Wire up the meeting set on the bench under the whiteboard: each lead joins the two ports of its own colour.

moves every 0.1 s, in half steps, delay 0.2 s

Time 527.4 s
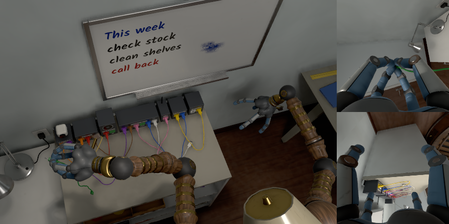C561 R634915472450587493449465422195t500390679i609500679m500609679r391500679e704867378 L409794357407531520536567564001t500516677i508504672m497495671r482496677e535852369

hold
hold
hold
hold
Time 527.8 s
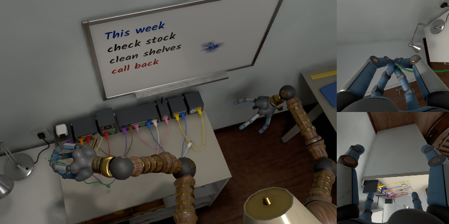C561 R634915472450587493449465422195t500390679i609500679m500609679r391500679e704867378 L409794357407531520536567564001t500516677i508504672m497495671r482496677e535852369

hold
hold
hold
hold
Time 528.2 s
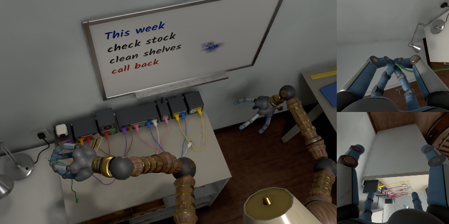C561 R634915472450587493449465422195t500390679i609500679m500609679r391500679e704867378 L409794357407531520536567564001t500516677i508504672m497495671r482496677e535852369

hold
Lt500484490m503515490r528513480
hold
hold
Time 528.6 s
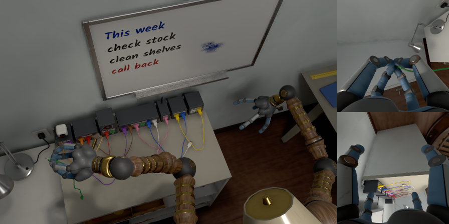C561 R634915472450587493449465422195t500390679i609500679m500609679r391500679e704867378 L409794357407531520536567564001t500516677i508504672m497496671r482497677e535852369

hold
hold
hold
hold
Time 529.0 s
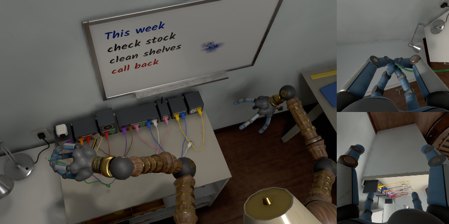C561 R634915472450587493449465422195t500390679i609500679m500609679r391500679e704867378 L409794357407531520536567564001t500517677i508504672m497496671r482497677e535852369

hold
hold
hold
hold
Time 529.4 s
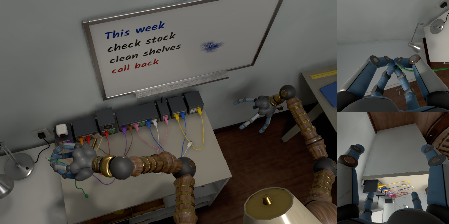C561 R634915472450587493449465422195t500390679i609500679m500609679r391500679e704867378 L409794357407531520536567564001t500517677i508504672m497496671r482497677e535852369

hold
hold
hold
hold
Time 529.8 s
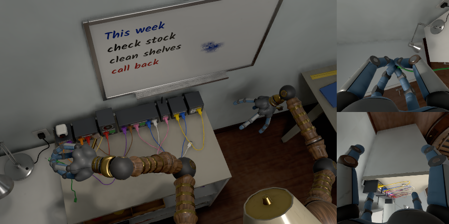C561 R634915472450587493449465422195t500390679i609500679m500609679r391500679e704867378 L409794357407531520536567564001t500517677i508504672m497496671r482497677e535852369

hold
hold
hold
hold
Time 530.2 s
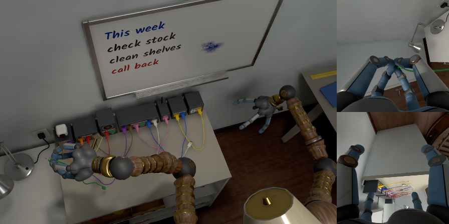C561 R634915472450587493449465422195t500390679i609500679m500609679r391500679e704867378 L409794357407531520536567564001t500517677i508504672m497496671r482497677e535852369

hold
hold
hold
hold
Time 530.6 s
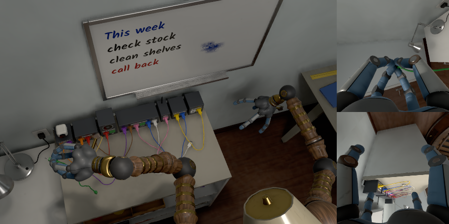C561 R634915472450587493449465422195t500390679i609500679m500609679r391500679e704867378 L409794357407531520536567564001t500517677i508504672m497496671r482497677e535852369

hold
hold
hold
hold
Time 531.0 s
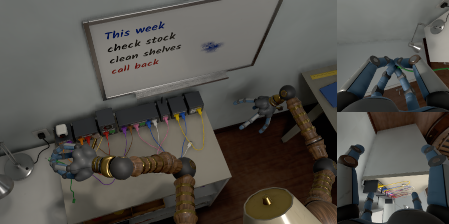C561 R634915472450587493449465422195t500390679i609500679m500609679r391500679e704867378 L409794357407531520536567564001t500517677i508504672m497496671r482497677e535852369

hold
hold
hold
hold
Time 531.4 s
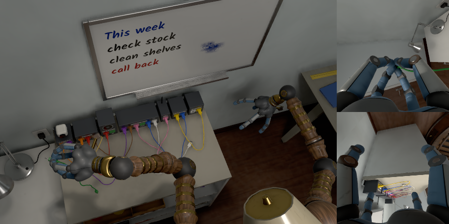C561 R634915472450587493449465422195t500390679i609500679m500609679r391500679e704867378 L409794357407531520536567564001t500517677i508504672m497496671r482497677e535852369

L513500516500504500500
L531500536500510500500
L543500550500512500500
L548500558500514500500
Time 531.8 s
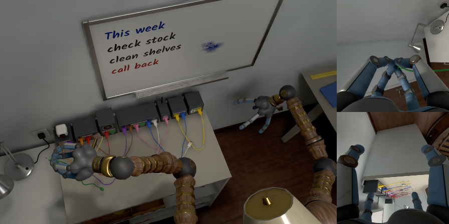C561 R634915472450587493449465422195t500390679i609500679m500609679r391500679e704867378 L411794361407531522538568563001t500517677i508504672m497496671r482497677e538853368

L551500567501516498500
L556500573501518498500
L559498576500518500500
L561498577500518500500e550508488
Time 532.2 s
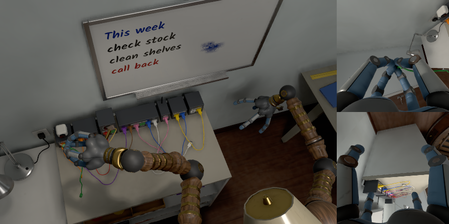C561 R634915472450587493449465422195t500390679i609500679m500609679r391500679e704867378 L424794378411531534546567558001t500517677i508504672m497496671r482497677e547855366

L563500578500520500500
L561500577501520498500
L561500577501518498500t500486492i487496491m503511492r525513483
L561500577500518500500t500488493i489496493m503509494r522512485
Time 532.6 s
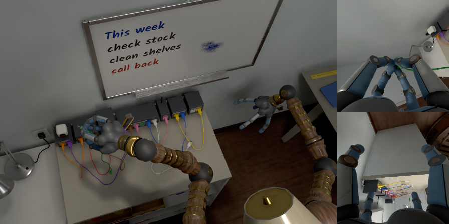C561 R634915472450587493449465422195t500390679i609500679m500609679r391500679e704867378 L439794396417531546553567551001t500517677i508504672m497496671r482497677e557857363

L561504577500520500500t500486492i488496492m503510493r524512484
L559508576500518500500t500481488i485495489m503513490r527512481
L561512577500514500500t500482489i486495491m503511492r525512483e531510483
L558514575500510500500t500488493i492495495m503506496r520512487
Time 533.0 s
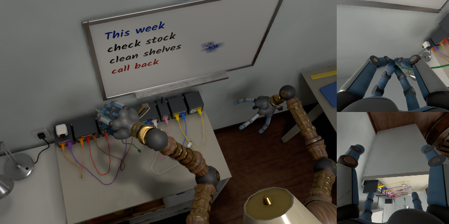C561 R634915472450587493449465422195t500390679i609500679m500609679r391500679e704867378 L453795415424531557560568543001t500517677i508505672m497496671r482497677e564859360

L555518568501508498500t500489494
L548520560501508498500t500487492
L541522546502508501500
L531526529502506501500
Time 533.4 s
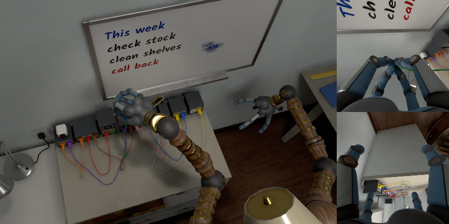C561 R634915472450587493449465422195t500390679i609500679m500609679r391500679e704867378 L465799430427531561562567540002t500517677i509504672m497496671r482497677e569861357

L519532501500504500500
L506538475
L494542452
L487544438
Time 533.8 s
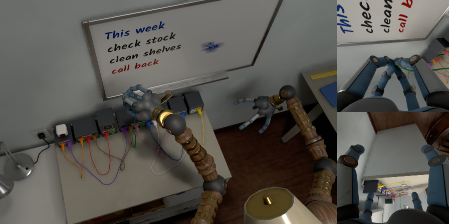C561 R634915472450587493449465422195t500390679i609500679m500609679r391500679e704867378 L471807433429531564563568538001t500517677i509504672m497496671r482497677e571868352

L481550426t500486492i490496493m503508495r521512486e497554459
L480556417t500484490i487496491m503510493r524511484e494560452
L481560416t500482488i484496489m503513490r527511481
L481562416t500481488i483496488m503514489r528511480
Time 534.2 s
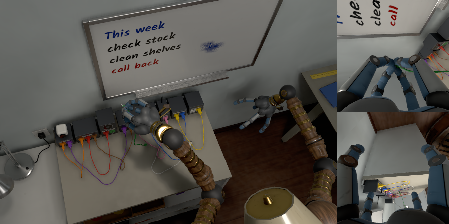C561 R634915472450586493449465422195t500390679i609500679m500609679r391500679e704867378 L468817420429530564563567538001t500517677i509504672m497496671r482497677e570881342

L478566419498502499500t500482489m503514490
L478572426t500484490
L477580435498504496500
L479586446495510494500
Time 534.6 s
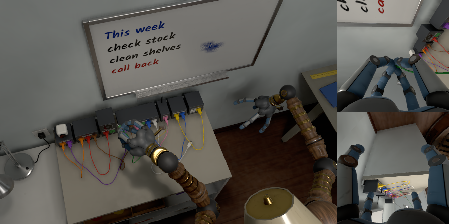C561 R634915472450586493449465422195t500390679i609500679m500609679r391500679e704867378 L465831402430530565564568537001t500517677i508504672m497496670r482497677e563898326

L477592460493514493500e444562409
L477598474492516494500e437556405
L478600490490520493500e432548409
L476600503490524490500e433534421
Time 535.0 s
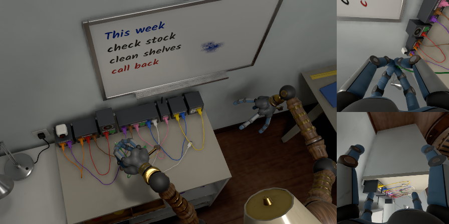C561 R634915472450586493449465422195t500390679i609500679m500609679r391500679e704867378 L460854392438536570569566527001t500517677i508505672m497496670r482497677e549914304

L477598516488526489500
L479596527489526492500
L479594537487526494500
L479592544487526494500
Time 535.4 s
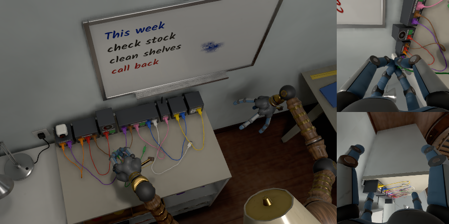C561 R634915472450587493449465422195t500390679i609500679m500609679r391500679e704867379 L455877396454545577577564508001t500517677i508505672m497496670r482497677e536920288

L480586549487524494500
L479584554489522495500e515484562
L480580559489522495500e514478571
L483576563491522496500e504476574
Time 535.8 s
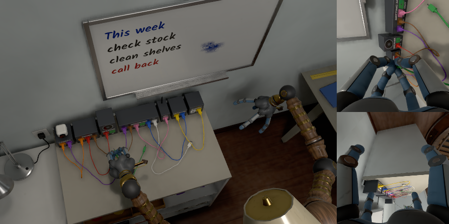C561 R634915472450587493449465422195t500390679i609500679m500609679r391500679e704867379 L451897407471554579579560488001t500517677i508505672m497496670r482497677e536918294

L481572565492518497500e500474570
L481566562492514497500t500483490r528512480
L484556557494510498500
L484546550496508499500
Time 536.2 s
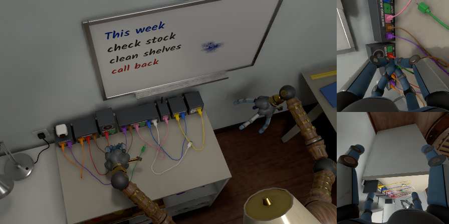C561 R634915472450587493449465422195t500390679i609500679m500609679r391500679e704867378 L448913419483560578578556474001t500517677i508505672m497496670r482497677e535913308

L488532538
L492520526
L495512518499500502500
L496506509t500485491i486495491m503511493r525513483
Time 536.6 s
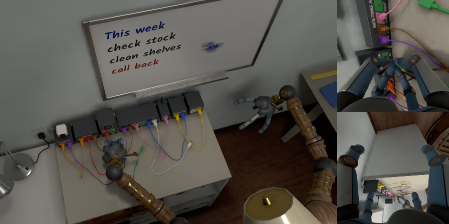C561 R634915472450587493449465422195t500390679i609500679m500609679r391500679e704867378 L445923429488562577578555468001t500517677i508505672m497497670r482497677e534910315

L499502504t500489494i492495495m503506497r519512488
L499498502t500488493
Lt500487492
hold
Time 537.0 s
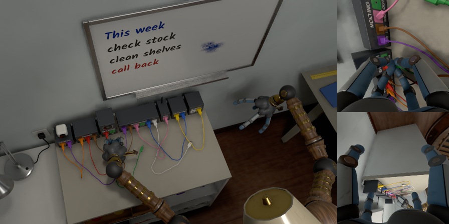C561 R634915472450587493449465422195t500390679i609500679m500609679r391500679e704867378 L445925431487563577577555468001t500517677i509505672m497496671r482497677e534909316

hold
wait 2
L498498499
hold
hold
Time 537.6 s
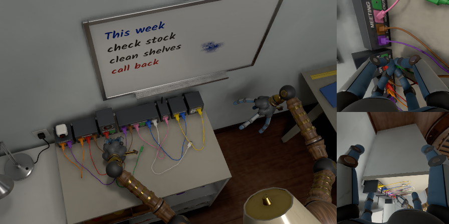C561 R634915472450587493449465422195t500390679i609500679m500609679r391500679e704867378 L445925431487563577577555468001t500517677i509504672m497496671r482497677e534909317

hold
L495498514504496501500
L492498529506490502500
L494500530504490501500t500486492i490496494m503508495r521512487
L496500524504492501500t500484491i486496491m503511492r524503485
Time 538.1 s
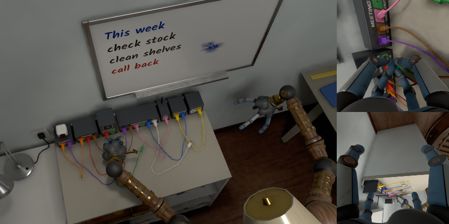C561 R634915472450587493449465422195t500390679i609500679m500609679r391500679e704867378 L444924435484561578578556472001t500517677i509504672m497496671r482497677e534908318

L495498518503494502500t500487493i490496494m503507495r519503488
L494498513
L495498507r520504488
L497498505i490496494
